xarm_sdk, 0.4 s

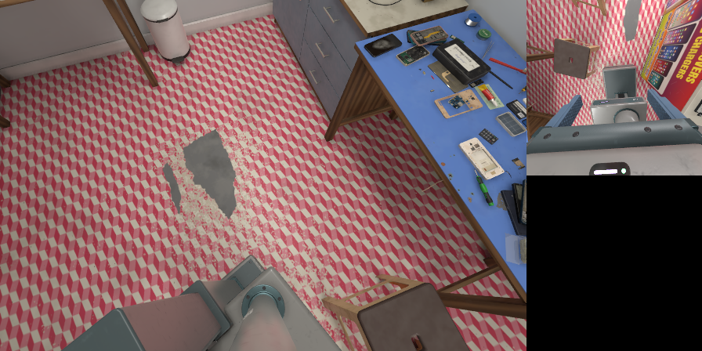R 409 49 313, 0 0 -100, 0 -100 0, 110. Base. Head 140 68. Camera -120 187 552, -29 24 -93, 64 77 0
arm.set_servo_cartesian([408.9, 48.6, 313.4, 180.0, 0.0, 0.0])
arm.set_gripper_position(850)
base.move(0.0, 0.0, 0.0)
head.move(140.0, 68.0)

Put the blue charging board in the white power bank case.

arm.set_servo_cartesian([408.8, 48.1, 313.4, 180.0, 0.0, 0.0])
base.move(107.4, -11.0, -12.2)
